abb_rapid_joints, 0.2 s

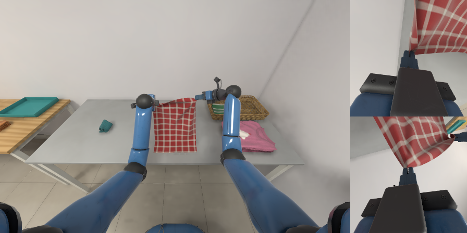R joints 8 47 85 46 -89 167, 758 -145 1186, 58 64 -50, -54 76 36, 2. L joints -9 38 101 -7 -88 -84, 741 140 1149, 79 0 -62, -62 0 -79, 3. Torso joints 667. Base. Head 0 42. Camera 117 0 1600, 74 0 -67, 0 -100 0
T_ROB_R: MoveAbsJ [7.7,47.3,85.0,45.7,-88.6,166.9], vmax, fine, tool0;
T_ROB_R: g_MoveTo 1.9;
T_ROB_L: MoveAbsJ [-8.9,38.4,101.1,-7.0,-87.7,-84.3], vmax, fine, tool0;
T_ROB_L: g_MoveTo 2.5;
Set_torso [667.5];
Set_base [0.0,0.0,0.0];
Set_head [-0.1,42.0];

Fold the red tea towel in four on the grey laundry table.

T_ROB_R: MoveAbsJ [7.7,47.2,85.6,45.7,-88.8,167.1], vmax, fine, tool0;
T_ROB_R: g_MoveTo 3.3;
T_ROB_L: MoveAbsJ [-9.0,38.3,101.5,-7.1,-88.0,-84.3], vmax, fine, tool0;
T_ROB_L: g_MoveTo 0.0;
Set_base [0.5,0.0,0.0];
